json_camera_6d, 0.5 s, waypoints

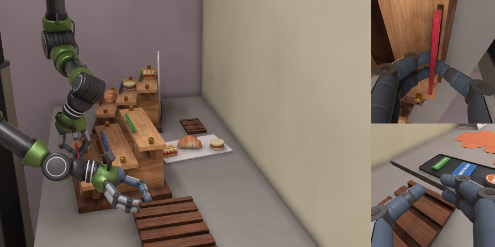R -111 191 1174, 78 45 -44, -59 30 -75, 21, tips 0 -20 145, 12 18 147, -12 19 147. L -339 87 1495, 3 79 61, -96 20 -21, 0, tips 0 9 144, 12 -9 146, -12 -8 147. Base. Camera 753, 0 -93 -37
{"right": {"position": [-0.111, 0.191, 1.174], "rotation": [0.202, -0.841, -0.502, -0.593, 0.303, -0.746], "gripper": 0.021, "thumb": [0.000, -0.020, 0.145], "index": [0.012, 0.018, 0.147], "middle": [-0.012, 0.019, 0.147]}, "left": {"position": [-0.339, 0.087, 1.495], "rotation": [0.290, 0.576, -0.764, -0.956, 0.203, -0.211], "gripper": 0.000, "thumb": [0.000, 0.009, 0.144], "index": [0.012, -0.009, 0.146], "middle": [-0.012, -0.008, 0.147]}, "base": [0.000, 0.000, 0.000]}

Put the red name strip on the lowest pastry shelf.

{"right": {"position": [-0.111, 0.191, 1.174], "rotation": [0.201, -0.841, -0.502, -0.593, 0.304, -0.746], "gripper": 0.020, "thumb": [0.000, -0.020, 0.145], "index": [0.012, 0.019, 0.146], "middle": [-0.012, 0.018, 0.147]}, "left": {"position": [-0.339, 0.094, 1.497], "rotation": [0.287, 0.589, -0.755, -0.957, 0.200, -0.208], "gripper": 0.000, "thumb": [0.000, -0.010, 0.135], "index": [0.012, 0.008, 0.137], "middle": [-0.012, 0.011, 0.137]}, "base": [0.000, 0.000, 0.000]}
